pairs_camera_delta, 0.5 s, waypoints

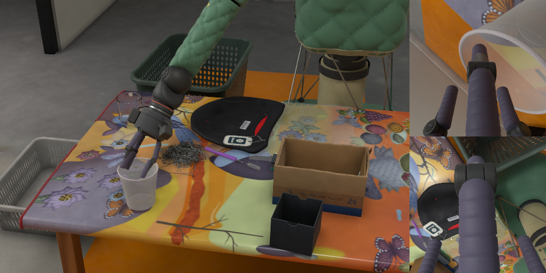R -15 -488 1885, 2 86 51, 20 -51 84, 102. L -179 76 1425, -45 89 -7, 49 31 81, 53. Camera 911, -2 -86 -51

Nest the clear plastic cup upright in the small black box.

R: position x=+0 y=+0 z=+0 | L: position x=+0 y=+3 z=+1 rotation rx=-0.2 ry=-0.1 rz=+0.3 grip=+28
